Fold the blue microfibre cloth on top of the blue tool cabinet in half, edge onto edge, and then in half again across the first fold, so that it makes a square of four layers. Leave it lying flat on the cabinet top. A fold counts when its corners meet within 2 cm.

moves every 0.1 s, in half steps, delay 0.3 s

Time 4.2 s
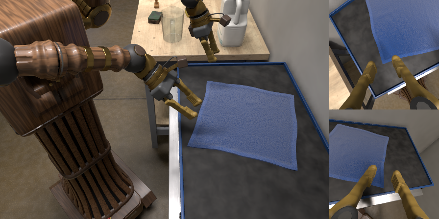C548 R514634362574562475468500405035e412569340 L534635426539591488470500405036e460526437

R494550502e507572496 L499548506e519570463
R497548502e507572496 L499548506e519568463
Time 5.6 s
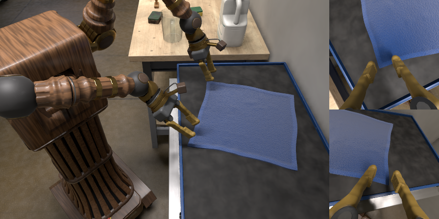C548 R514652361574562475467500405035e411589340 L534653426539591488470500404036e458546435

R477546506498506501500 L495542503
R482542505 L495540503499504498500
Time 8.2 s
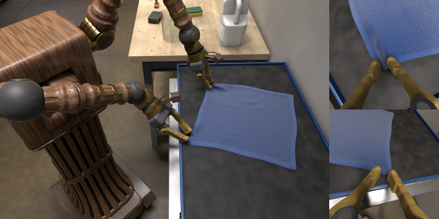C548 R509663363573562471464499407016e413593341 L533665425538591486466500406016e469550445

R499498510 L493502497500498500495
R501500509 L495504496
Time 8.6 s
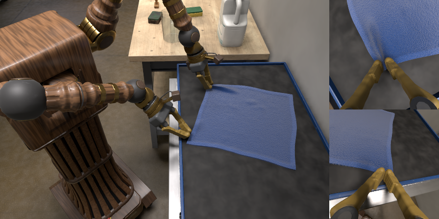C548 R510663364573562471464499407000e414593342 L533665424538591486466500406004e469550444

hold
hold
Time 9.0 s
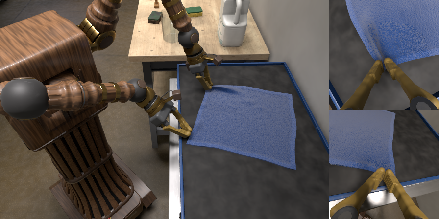C548 R510663365573562471464499407000e414594343 L532665423538591486467500406004e469550443

R496490505502496503514
R498480504504490509536
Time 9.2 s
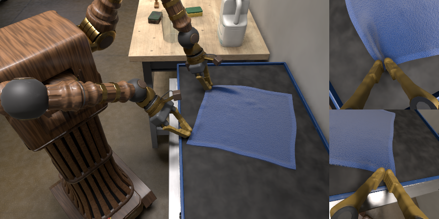C548 R510663365573562471464499407000e414594343 L532665422538591486467500406004e469550443

R506476498505486511500
R513482491505486511500
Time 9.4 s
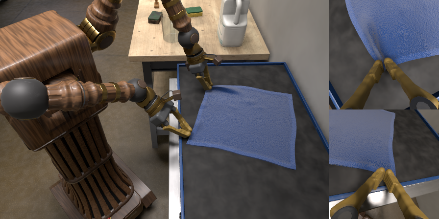C548 R510663366573563473465500406004e414594343 L532665422538591486467500406004e469550443

R512490492504490507500
hold
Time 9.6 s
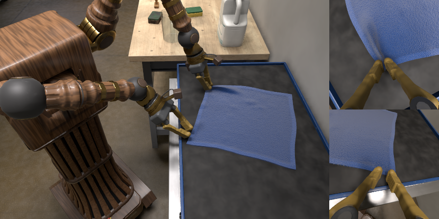C548 R511661365572565476468500405030e413592342 L532665422538591486467500406004e469550443

R497500502501498502500
hold
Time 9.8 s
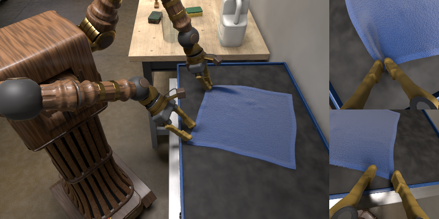C548 R513660364571568480472501404036e413592340 L532665422538591486467500406004e469550443

hold
R496504501
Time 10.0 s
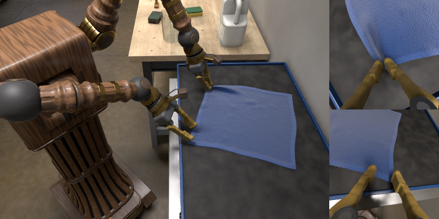C548 R513660364571568480473501404036e413592340 L532665422538591486467500406004e469550443

R497510499
R497516499498500501500
R496516501
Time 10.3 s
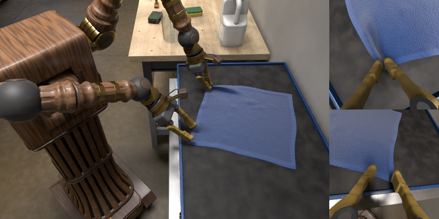C548 R513660364570568480473501404036e413592340 L532665422538591486467500406004e469550443

R497514502
R497512502
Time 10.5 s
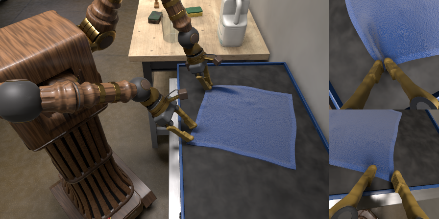C548 R513661364570568480473500404036e413593340 L532665422538591486467500406004e469550443

R497510502
hold
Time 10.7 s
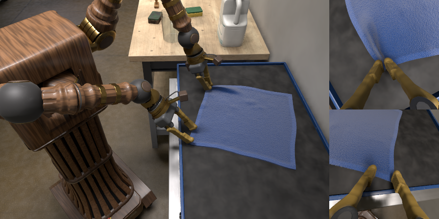C548 R513663364570568480473500404036e413594340 L532665422538591486467500406004e469550443

hold
hold
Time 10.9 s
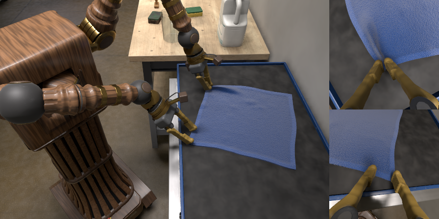C548 R513664364570568480473500404036e414594340 L532665422538591486467500406004e469550443

R497504502
hold
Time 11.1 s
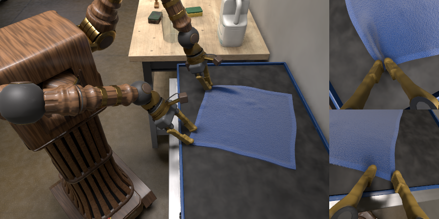C548 R513664364570568480473500404036e414594340 L532665422538591486467500406004e469550443

R497504502500500500494
R495504503
R496504505500500500490
R496504508e508532494
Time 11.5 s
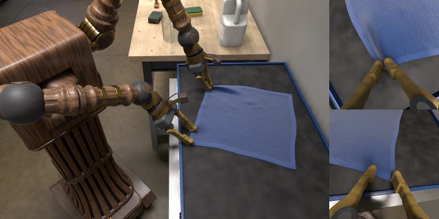C548 R513664364570568480473500404034e414594340 L532665422538591486467500406004e469550443

R498504508501500502490
R499504510501500502490
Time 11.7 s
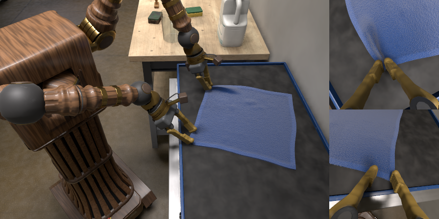C548 R513664364571568480473500404024e414594340 L532665422538591486467500406004e469550443

R499504510500500500492e508536494
R498504511
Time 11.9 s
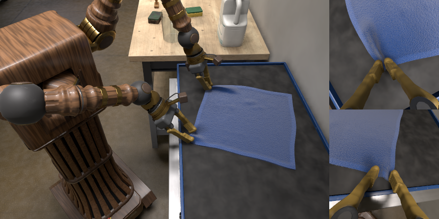C548 R513664365571568480473500404015e414596340 L532665422538591486467500406004e469551443

R497504509
R497504509501500502495
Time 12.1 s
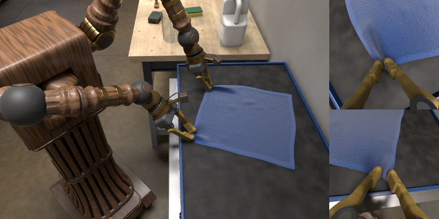C548 R513664365570568480473500404006e414596340 L532665422538591486467500406004e468551443

R498504511
R498504508e508532497
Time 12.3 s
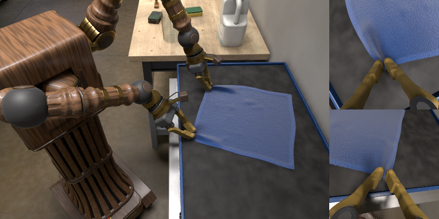C548 R513664366571568480473500404006e414597340 L532665422538591486467500406004e469550443

R498504508
hold
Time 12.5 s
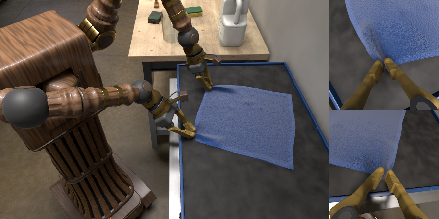C548 R513665366570568480473500404003e415598340 L532665422538591486467500406004e469551443

hold
R497504502500500500500
